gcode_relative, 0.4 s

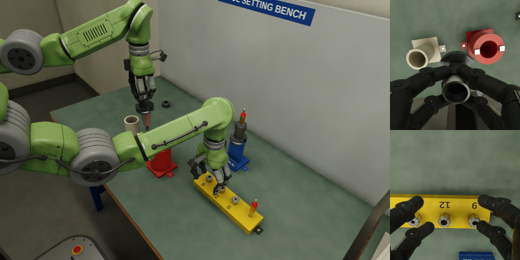R 507 -346 105, -1 0 -100, 0 100 0, 64, tips 18 -45 147, 18 35 147, -18 35 147, -18 -35 147. L 495 -38 270, 0 1 -100, -22 -98 -1, 5, tips 22 8 143, 18 -12 145, -18 -9 144, -18 13 145. Base. Camera 89 -655 712, 58 53 -62, 70 -71 5

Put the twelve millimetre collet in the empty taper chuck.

T1 G91 G1 X42.5 Y-19.4 Z-31.3 A0.1 B-0.3 C0.1 S31.7
T1 M100 (thumb) 0.0 14.4 0.0
T1 M100 (index) 0.0 -10.5 0.1
T1 M100 (middle) 0.0 -10.5 0.1
T1 M100 (ring) 0.0 10.5 0.1
T2 G91 G1 X-2.7 Y-72.1 Z-3.4 A0.2 B0.1 C-13.9 S0.0
T2 M100 (thumb) 0.0 0.1 1.2
T2 M100 (index) 0.0 -1.0 1.0
T2 M100 (middle) 0.0 -2.0 1.0
T2 M100 (ring) 0.0 1.0 1.0
